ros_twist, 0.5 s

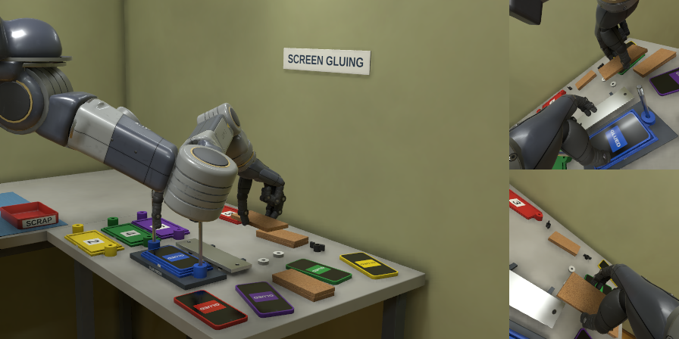R 555 -189 129, 1 0 -100, 100 1 1, 52, tips 16 13 124, 23 81 125, 7 80 125, -10 43 56, -22 42 51. L 435 -53 110, 0 -6 -100, -100 0 0, 75, tips 15 -2 125, 24 -92 125, 6 -92 125, -10 -40 65, -21 -39 59. Base. Camera -246 -1198 500, 60 77 -20, 79 -61 2

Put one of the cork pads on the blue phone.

right_twist: {linear: {x: -0.058, y: 0.097, z: -0.047}, angular: {x: 0.00, y: 0.00, z: 0.00}}
right_gripper: {position: 0.037}
right_thumb: {thumb_x: -0.001, thumb_y: -0.002, thumb_z: 0.002}
right_index: {index_x: 0.000, index_y: 0.000, index_z: 0.000}
right_middle: {middle_x: 0.000, middle_y: 0.002, middle_z: 0.002}
right_ring: {ring_x: 0.000, ring_y: -0.002, ring_z: 0.003}
right_little: {little_x: 0.000, little_y: -0.001, little_z: 0.003}
left_twist: {linear: {x: 0.000, y: 0.152, z: 0.080}, angular: {x: -0.11, y: 0.01, z: -0.11}}
left_gripper: {position: 0.075}
left_thumb: {thumb_x: 0.000, thumb_y: 0.000, thumb_z: 0.000}
left_index: {index_x: 0.000, index_y: 0.000, index_z: 0.000}
left_middle: {middle_x: 0.000, middle_y: 0.000, middle_z: 0.000}
left_ring: {ring_x: 0.000, ring_y: 0.000, ring_z: 0.000}
left_little: {little_x: 0.000, little_y: 0.000, little_z: 0.000}
cmd_vel: {linear: {x: 0.000, y: 0.000}, angular: {z: 0.000}}
